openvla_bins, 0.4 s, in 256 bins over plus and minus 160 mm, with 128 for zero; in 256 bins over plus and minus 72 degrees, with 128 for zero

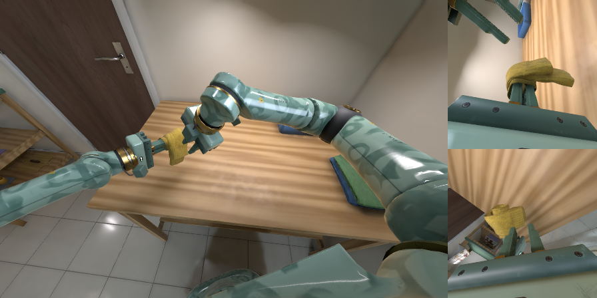R -102 -10 445, -50 41 76, 54 84 -10, 24. L -179 -24 502, 67 -36 64, -21 74 64, 4. Base. Head -17 49. Camera 509, 0 -66 -75

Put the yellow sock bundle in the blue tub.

126 124 131 125 129 126 56 128 128 128 128 128 128 0 128 128 128 128 128
